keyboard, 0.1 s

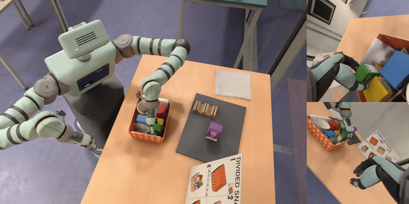R -275 831 366, 0 100 0, 98 0 -18, 14, tips 13 26 104, 17 53 105, 4 53 105. L -10 922 498, 26 96 -5, 20 0 98, 44, tips 13 -11 104, 18 -67 105, 3 -68 105. Base. Camera 1023, -2 82 57, 100 2 0

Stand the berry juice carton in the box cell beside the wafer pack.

R> x1 L> r8
